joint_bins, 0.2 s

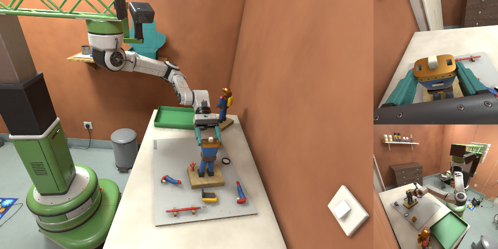R joints -44 72 105 125 111 27 3, 757 -297 211, 8 -88 -47, -100 -8 0, 73. Torso joints 506. Base. Camera 568 -934 699, 12 84 -53, 99 -10 6

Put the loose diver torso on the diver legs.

128 128 128 128 130 129 127 234 128 128 128 128
